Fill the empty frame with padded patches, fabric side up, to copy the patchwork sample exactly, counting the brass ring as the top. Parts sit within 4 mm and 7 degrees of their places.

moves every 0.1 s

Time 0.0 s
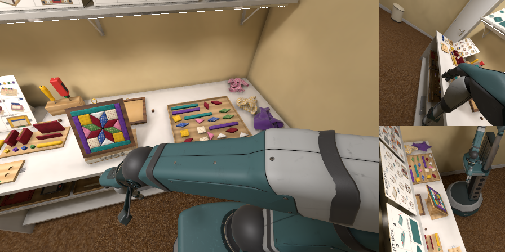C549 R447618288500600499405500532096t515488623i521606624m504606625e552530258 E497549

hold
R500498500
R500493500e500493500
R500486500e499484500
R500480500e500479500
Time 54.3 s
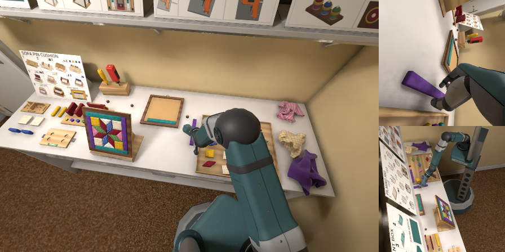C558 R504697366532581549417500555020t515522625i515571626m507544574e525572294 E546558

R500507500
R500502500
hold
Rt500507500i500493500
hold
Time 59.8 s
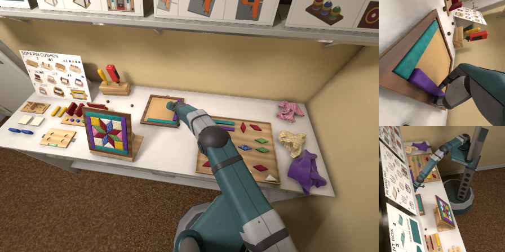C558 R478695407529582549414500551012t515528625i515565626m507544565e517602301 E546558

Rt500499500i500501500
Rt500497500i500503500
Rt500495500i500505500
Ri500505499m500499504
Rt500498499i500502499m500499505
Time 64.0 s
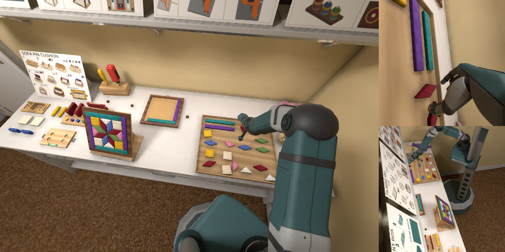C558 R584692375546587518463500593039t515510624i515584625m506543574e564569295 E546558

R500507501
R499513501
R499514500
R501512499
R505507498500501500500
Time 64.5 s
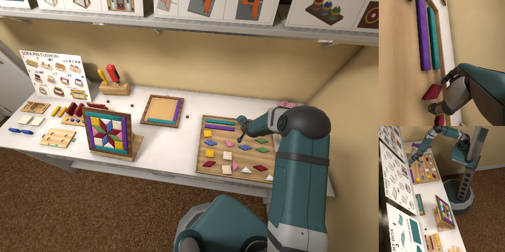C558 R585698375547587518463500593039t515510624i515584625m506543574e565573297 E546558

R510503497500502500500
R511500497500502500500
R509499497500502500500
R506499498
hold
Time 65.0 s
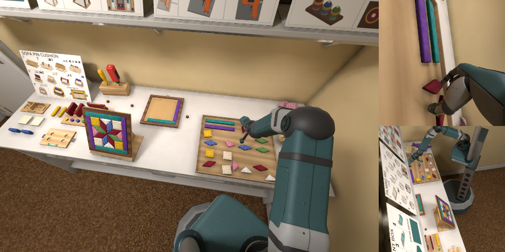C558 R589698373547587517466500594039t515510624i515584625m506543574e567574296 E546558

hold
hold
R497500499500499499500t500504500i500497500
R494500498501498499500t501506500i501495500m500500497
R493500498501497498500t500502500i500498500m500501500
R493500498501497498500t500505500i500496500m500500499
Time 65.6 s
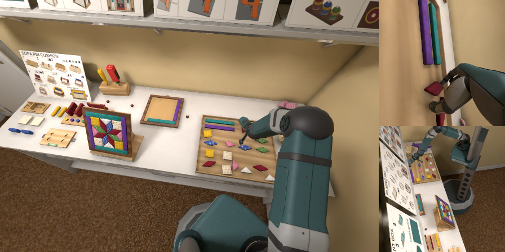C558 R587698373548586519464500593033t515514624i515580625m506543573e566573297 E546558

R493500498501497498500t500500501i500499500m500500502
R494500498t500504500i500495500m500500499
R496500499500499499500t500502500i500497500m500500501
Rt500504500i500496500m500501500
Rt500499500i500499500m500500501
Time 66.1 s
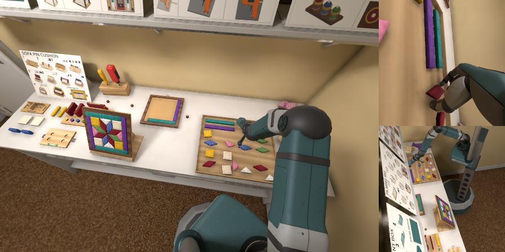C558 R585698372549584521460500592026t515518624i515575625m506544574e565573297 E546558

R500500500500500500500t500504500i500495500
Rt500505500
Ri500495500
Rt500505500i500495500
Rt500501500i500499500
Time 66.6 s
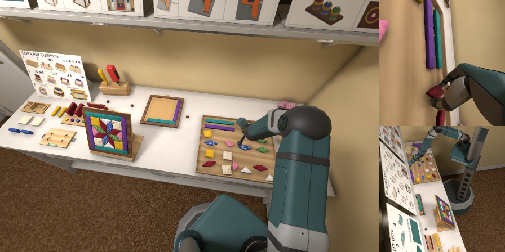C558 R585698372549584521460500592020t515522625i515570626m506543574e565573297 E546558

Rt500504499i500495499m500500499
Rt500505499m500500497
Rt500506499i500494499
Ri501494499m500500497
Rm500500497
Rm500500497
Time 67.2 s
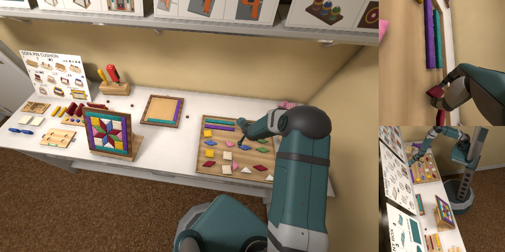C558 R585698372549584521460500592019t515523624i515570625m506544570e565573297 E546558

R500498500m500500497
R500492500
R499485500
R495477501500499500500
R488473502500498500500
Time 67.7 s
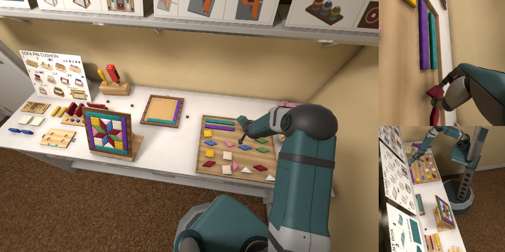C558 R583692372549584522460500592019t515523624i515570625m506544567e564568294 E546558

R474476504500495500500
R460483507499492500500
R452491509500491500500
R447496509500491500500
R446499509500490501500
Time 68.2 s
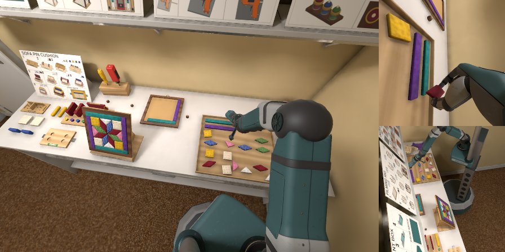C558 R563684377546584528448500585019t515523624i515570625m506544567e554563292 E546558

R445500510500490500500
R445500510500490500500
R444500509500490501500
R444500509500491501500
R445500509500491501500
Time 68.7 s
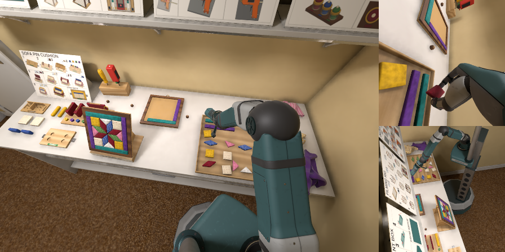C558 R533684383540585536433500574019t515523624i515570625m506544567e540566294 E546558

R445500509500491500500
R444499509500491500500
R444499509500491500500
R445500508500492500500
R445500508500492501500
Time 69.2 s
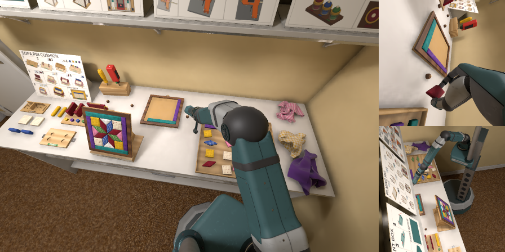C558 R504684388533585541422501562019t515523624i515570625m506544567e528572295 E546558

R445500509501492501500
R445500509501492501500
R446499509500493500500
R448500508500493500500
R452502507500494501500
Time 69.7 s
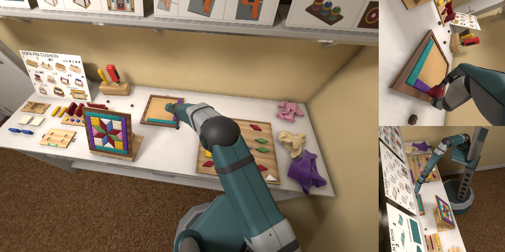C558 R475684394527585545414501551019t515523624i515570625m506544567e516582295 E546558

R458505506500495501500
R464508505501496501500
R473511504501497501500
R480514502500498500500
R489514501
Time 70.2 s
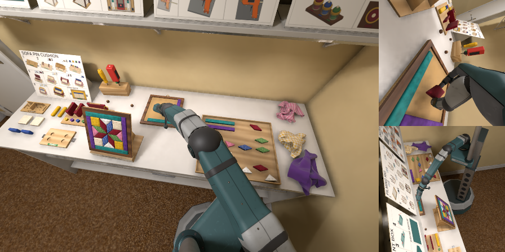C558 R459688397524585547411500545019t515523624i515570625m506544567e509597296 E546558

R495512500501499500500
R498506500
hold
R500500499
hold
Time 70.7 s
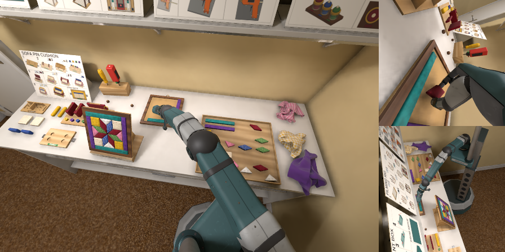C558 R457692397523585548410500544019t515523624i515570625m506544567e508600296 E546558

hold
R500504500
R500509500499501501500
R501510499
R501508500
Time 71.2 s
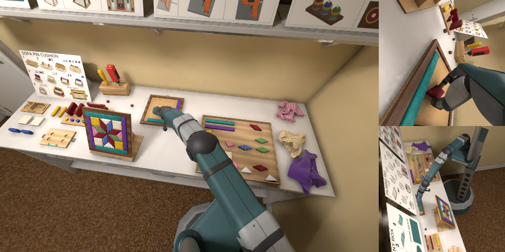C558 R457696397523585547411500545019t515523624i515570625m506544567e508603296 E546558

R500504500
hold
hold
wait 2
Rt500504499i500496499
Rt500501500i500499500
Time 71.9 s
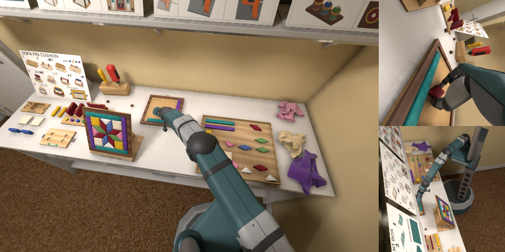C558 R457697397523585547411500545019t515523624i515570625m506544567e508604297 E546558

Rt500499500i500501500
Rt500497500i500503500
Rt500496500i500504500
hold
Ri500502500m500500503
Rm500500505
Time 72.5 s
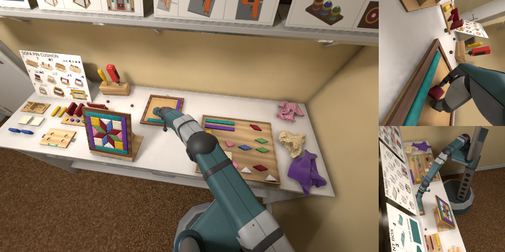C558 R457697397523585547411500545025t515519624i515574626m506544568e508604297 E546558

Rm500500506
hold
hold
R501492500m500500501
R502484499t500506500i500493500
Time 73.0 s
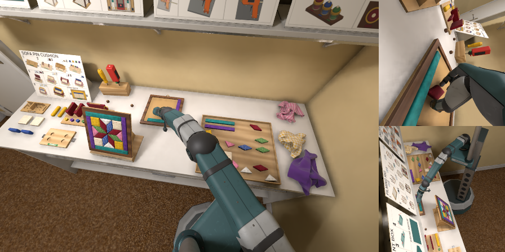C558 R457696397523585547411500545026t515518624i515575626m506543573e508603297 E546558

R507477497499502500500t500512500i500487500
R515475495497504501500t500512500i500488500
R529478491495508503500t500505500
R541485486493511504500t500504500
R548491484493513504500t500501499i501496499
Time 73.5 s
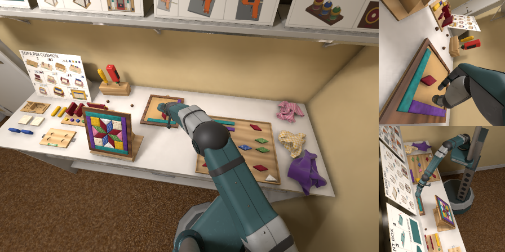C558 R468685393524589539416499554008t515530625i515562626m506543574e513585295 E546558

R552496484492515505500t500505498i501494498m500500497
R552499484492516506500t500502500i500501500m500500501
R553499483492517506500m500500501
R552499484493517506500t500499501i499503501
R551500485494517506500
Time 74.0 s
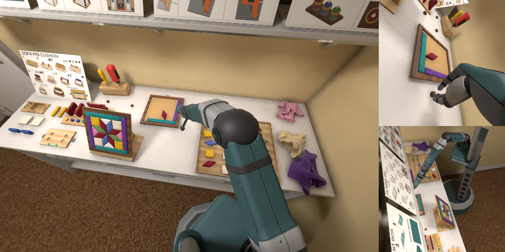C558 R495684382522596520436499577005t515533624i516561625m506543574e525570293 E546558

R550500485495517506500
R548500485495517506500
R546500486496518507500
R545500486496517507500
R545499486497517507500
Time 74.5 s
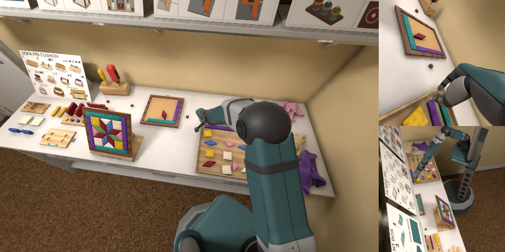C558 R520684373513599506464499593005t515533624i515561625m506543574e536562291 E546558

R544499486497517507500
R543500486498517507500
R543500486498517507500
R543500485499517507500
R542500485500517506500
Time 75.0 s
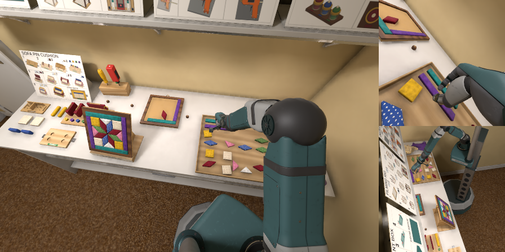C558 R542684365501600500497500600005t515533624i515561625m506543574e547557288 E546558

R541501486500517507500
R541501486500518507500
R541500485501518506500
R541500485501517506500
R541500485502517506500
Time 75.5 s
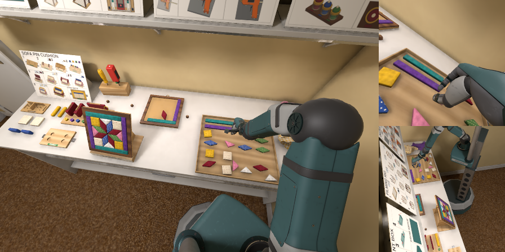C558 R562684357488599504530500596005t515533624i515561625m506543574e558554285 E546558

R541500485502517506500
R541500484502518506500
R540501484503517506500
R537504485503516505500
R534506487503514504500
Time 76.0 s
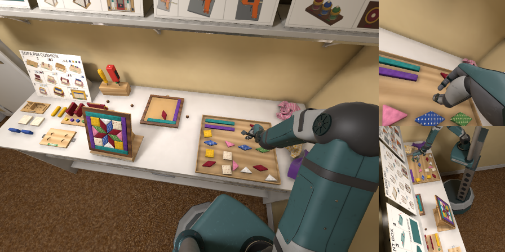C558 R582684349480597514559500581005t515533624i515561625m506543574e568554282 E546558

R530509488503512503500
R526512489503510503500
R518515492502507502500
R511515495501504501500
R506510497
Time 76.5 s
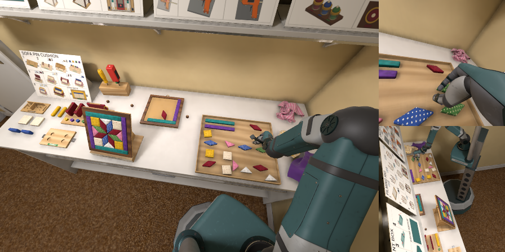C558 R593691345478595522571500570005t515533624i515561625m506543574e575559284 E546558

hold
hold
hold
R500506500
R499513500
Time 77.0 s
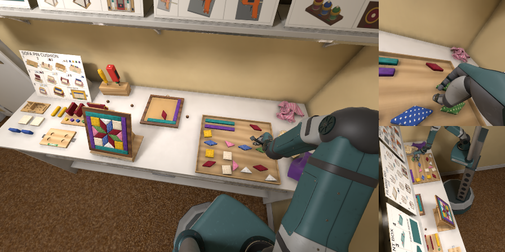C558 R594694345478595522571500570005t515533624i515561625m506543574e576560285 E546558

R499514501
R500512501
R502507504
R503503509
R505500514
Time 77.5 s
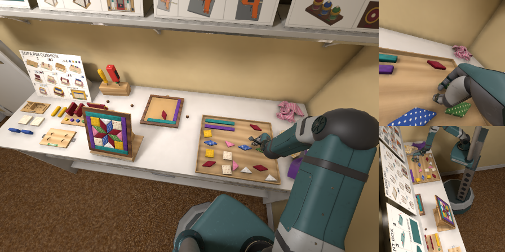C558 R595698348478595522571500570005t515532624i515561625m506543574e577565288 E546558

R507499517
R509500518
R511500516
R514499514500501500500
R516500513501502500500
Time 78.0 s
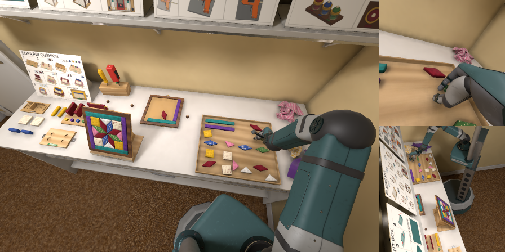C558 R600698357479595522572500569005t515532624i515561625m506543574e578568289 E546558

R517500510501502500500
R516500506500502500500
R513500504500502500500
R510500502
R506500500500501500500
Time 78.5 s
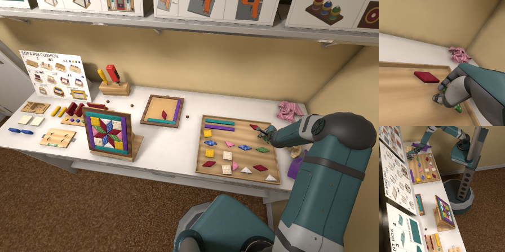C558 R607698359479595522574500567005t515532624i515561625m506543574e581570290 E546558

hold
hold
hold
R500494500
R500488500t500495500i500506500
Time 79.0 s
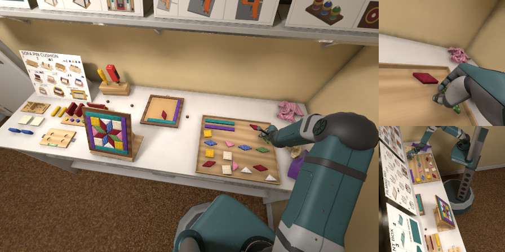C558 R607696359479595523575500567005t515532624i515561625m506543574e581570289 E546558

R502482498500500499500t500487500i500514500
R506481496499499499500
R511487492497498498500
R515495490496498497500
R514502491497498497500
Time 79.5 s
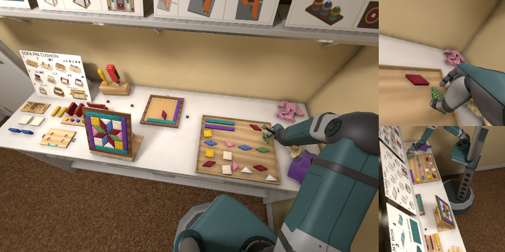C558 R613690356482597518573500568025t515519624i515575626m506543574e582564285 E546558

R510506493498498498500
R505505496
hold
R501500500500500500500
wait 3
R500502499501501501500
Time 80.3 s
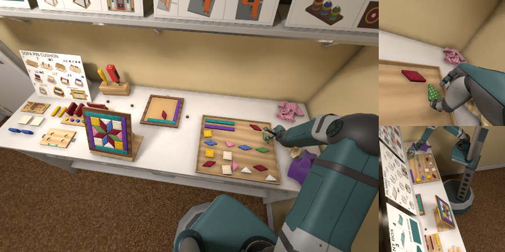C558 R615692354484597517572500569025t515519624i515575626m506543574e584565285 E546558

R501504499502503501500
R501508500502503502500
R500511500
R500511500501501501500
R501510500
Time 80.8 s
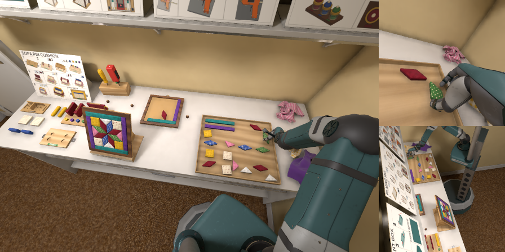C558 R615696354482596520575500566025t515519624i515575626m506543574e585568286 E546558

R501506499500500500500
R500502499
hold
Rt500506500i500495500
hold
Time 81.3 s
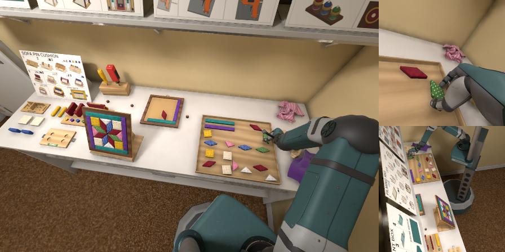C558 R615698354482596520575500566021t515522624i515572626m506543574e585570287 E546558

Rt500506500i500495500
Rt500505500i500495500
Rt500502499i500496499
Rt500504499i500494499m500500497
hold
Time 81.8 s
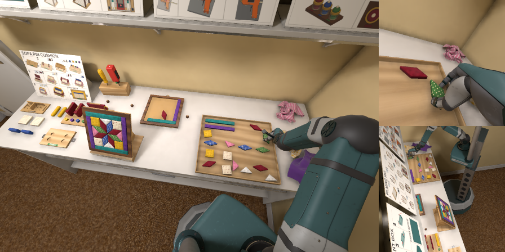C558 R615698354482596520575500566017t515524624i515569626m507543572e585570287 E546558

Rt500507499i500494499m500500497
Rm500500497
Ri501495499m500500497
hold
R500498500t501506499i501494499m500500497
R500492500
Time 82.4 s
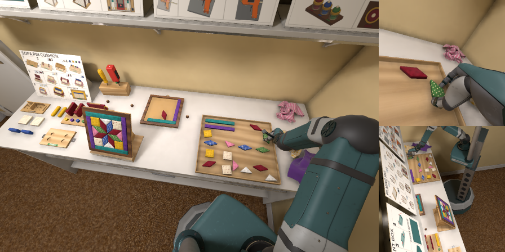C558 R615698354482596520575500566017t515525624i515569626m507544568e585569287 E546558

R499484500
R495476502500499500500
R488472504500498500500
R474476508500495500500
R460483513500492500500
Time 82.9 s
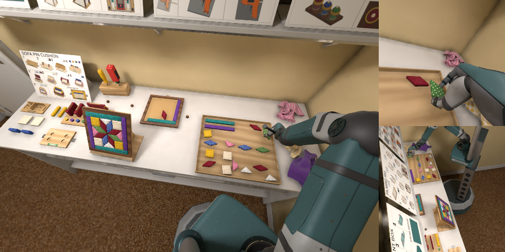C558 R609686356482596520572500569017t515525624i515569626m507544566e580560283 E546558

R451491516500491501500
R448496518500490501500
R446499518500489500500
R445500518501489500500
R445500518501490501500
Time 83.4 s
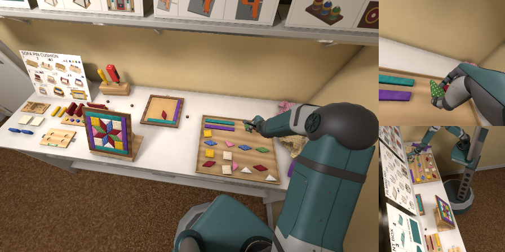C558 R582683365478596516558500582017t515525624i515569626m507544566e567559287 E546558

R445500518500490501500
R445500517500490501500
R445500517500490501500
R445500517500490501500
R445499518501490501500
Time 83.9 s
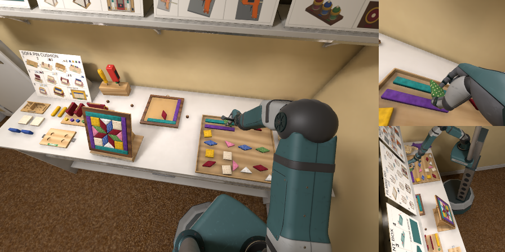C558 R556684374475596512543500590017t515525624i515569626m507544566e554561291 E546558

R445500517501491501500
R445500517500491501500
R445499517500491501500
R445499517501491501500
R445500516501491501500
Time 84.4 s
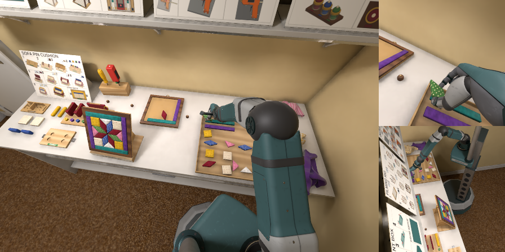C558 R527683383472596507527500596017t515525624i515569626m507544566e541567295 E546558

R445500516500492501500
R445499517500492501500
R446499517501493501500
R446500516501493501500
R447500516501493501500
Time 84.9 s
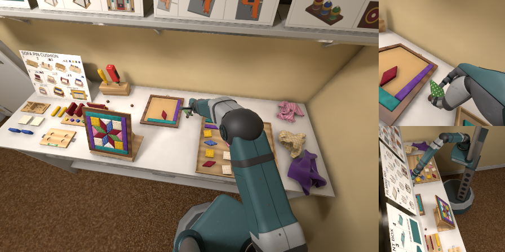C558 R494683394470596503511500599017t515525624i515569626m507544566e528578298 E546558

R450500516500494501500
R453502515500494501500
R458505512501495501500
R464508510501496501500
R473512508501497501500
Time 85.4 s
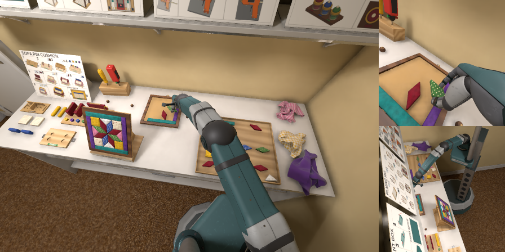C558 R472685401470595500501501600017t515525624i515569626m507544566e518595300 E546558

R482514506
R490514504
R496512501500499500500
R499507500
hold
